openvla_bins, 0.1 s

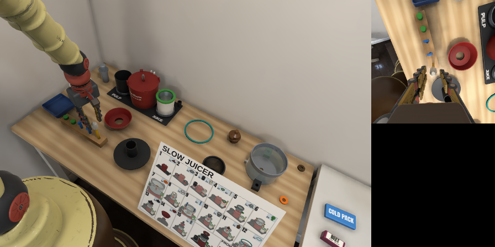R -367 -13 934, -9 63 77, 69 -52 51, 38. Base. Camera 904, 9 -62 -78

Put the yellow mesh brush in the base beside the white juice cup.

128 130 131 128 128 128 74 128 128 128
